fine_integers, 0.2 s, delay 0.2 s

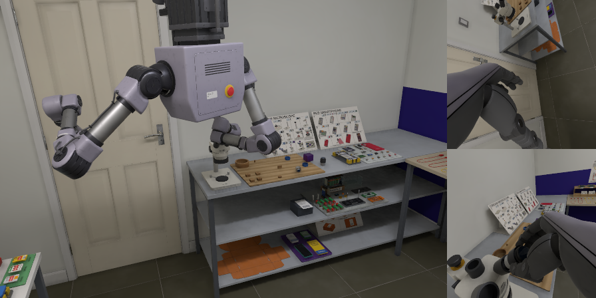R 309 -444 1104, 63 -32 -71, -33 -93 12, 29, tips 15 25 125, 22 68 125, 5 69 125, -12 43 55, -28 40 51. L 451 359 1212, 34 25 -90, -12 97 23, 96, tips 15 12 123, 26 -106 124, 5 -106 125, -16 -106 122, -40 -102 103. Base. Camera -936 816 1639, 68 -66 -33, -71 -71 -5
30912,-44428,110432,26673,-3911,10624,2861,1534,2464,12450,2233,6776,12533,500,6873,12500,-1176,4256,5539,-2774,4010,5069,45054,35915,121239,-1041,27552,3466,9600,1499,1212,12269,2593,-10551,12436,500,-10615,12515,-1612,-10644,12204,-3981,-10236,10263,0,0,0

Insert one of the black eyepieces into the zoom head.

30942,-44441,110262,26472,-3887,10946,1361,1891,5353,11530,2138,5236,12144,500,5518,11975,-1160,4220,5572,-2733,3937,5116,45058,35910,121241,-1042,27549,3461,9568,1489,1218,12266,2550,-10618,12418,500,-10631,12513,-1657,-10636,12209,-3973,-10252,10255,2,-18,0
